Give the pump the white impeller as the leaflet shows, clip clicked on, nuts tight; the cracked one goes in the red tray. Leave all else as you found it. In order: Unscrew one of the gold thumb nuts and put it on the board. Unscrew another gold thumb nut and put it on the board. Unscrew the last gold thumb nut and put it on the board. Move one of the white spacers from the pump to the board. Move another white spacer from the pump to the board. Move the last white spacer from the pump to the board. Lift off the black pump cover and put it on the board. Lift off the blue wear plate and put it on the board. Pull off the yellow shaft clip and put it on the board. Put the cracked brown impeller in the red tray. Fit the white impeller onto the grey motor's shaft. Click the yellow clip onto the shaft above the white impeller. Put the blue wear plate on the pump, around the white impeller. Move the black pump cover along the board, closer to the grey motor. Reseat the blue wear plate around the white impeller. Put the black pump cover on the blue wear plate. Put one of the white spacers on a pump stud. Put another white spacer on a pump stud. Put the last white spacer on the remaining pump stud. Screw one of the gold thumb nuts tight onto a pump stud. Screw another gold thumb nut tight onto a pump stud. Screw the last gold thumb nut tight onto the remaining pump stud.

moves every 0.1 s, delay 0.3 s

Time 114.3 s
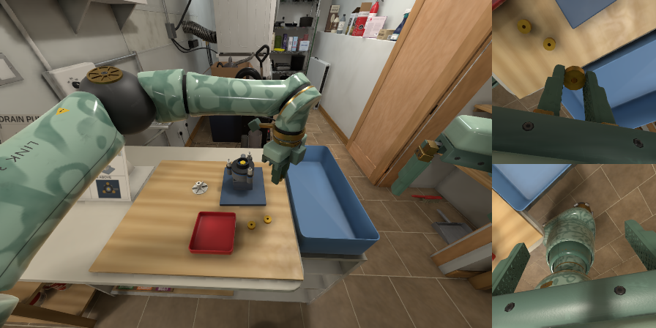C541 R579553293500600500588501453110e631514244 L526585331499600500583501556022e458524315

L499542499500521500500
L499531500500511499500
L499524500501504499500
L499516500
L500510500
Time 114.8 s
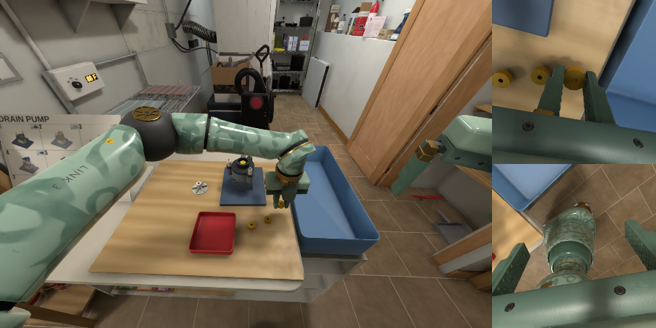C541 R579553293500600500588501453110e631514244 L528609330499600499600501501022e460536316

L500505500
hold
hold
L500500500
hold
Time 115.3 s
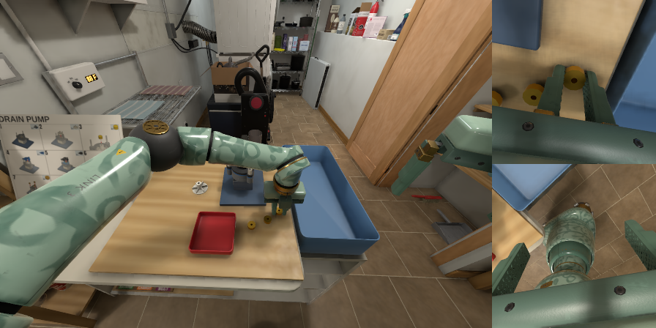C541 R579553293500600501588501453110e631514244 L528617330500600500600500497022e461541316

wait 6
L500499500500500500512
hold
hold
L500495499
L499488499
L499475499500499500500
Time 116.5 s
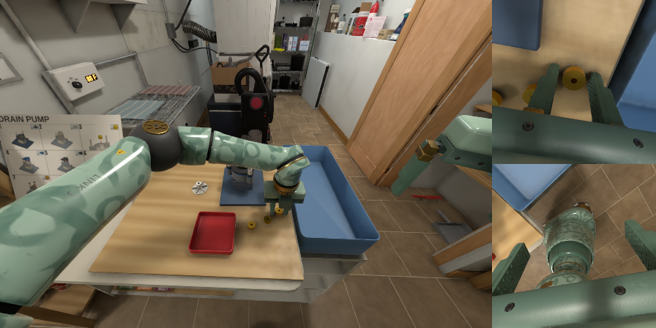C541 R579553293500600500588501453110e631514244 L528617330500600500600500498034e461541316

L499462499500497500500
L499450501500494500500
L497444503500491500500
L488445508499488500500
L476451516499486501489
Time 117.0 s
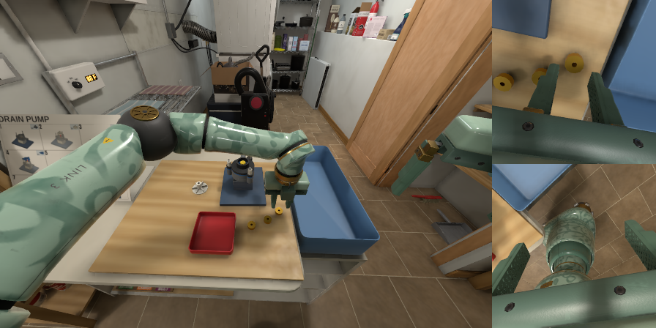C541 R579553293500600500588501453110e631514244 L528601330500600501600500502034e459531316

L465464525500485501500
L456480531500485500500
L451492534500486500500
L450497535500486500500
L455499532500488501500
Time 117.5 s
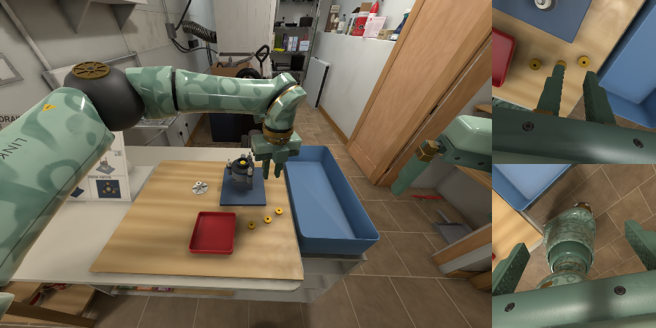C541 R579553293499600501588501453110e631514244 L514580340500600500596500526023e447519316

L461500527500489501500
L469499522500491501500
L476500516500494500500
L483500511500496500500
L489500507
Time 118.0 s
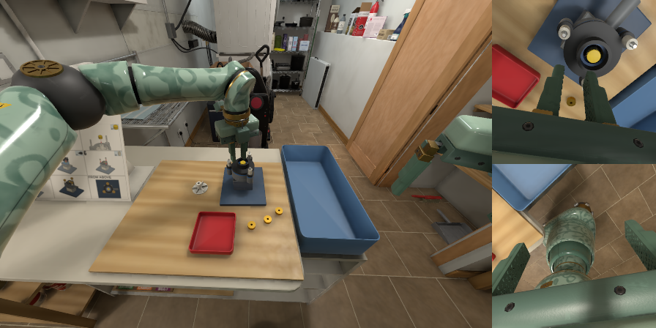C541 R579553293500600501588501453110e631514244 L494579355500600500589500545023e434519315

L495499503501499501500
hold
L500499500500499500500
hold
L500500499500500500500
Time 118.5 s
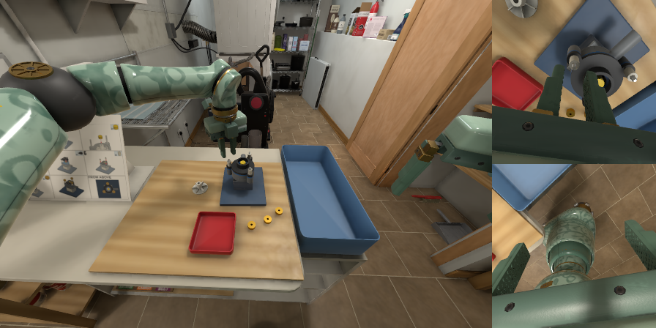C541 R579553293500600500588501453110e631514244 L487579359500600500587500550023e431519315

L500505499
L500512500
L500518500
L500521499
L499518499
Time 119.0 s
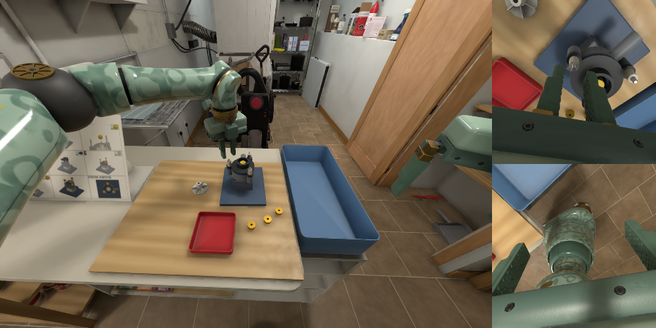C541 R579553293500600501588501453110e631514244 L487581359500600500586500550023e431520315

L499512499
L500506500
hold
hold
L499499499500500500486
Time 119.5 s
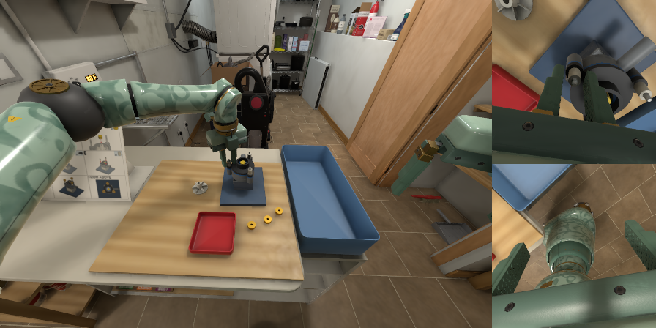C541 R579553293500600500588501453110e631514244 L487590359500600500586500551023e430525316

hold
hold
L500495499
L500489499500500500497
L500483500
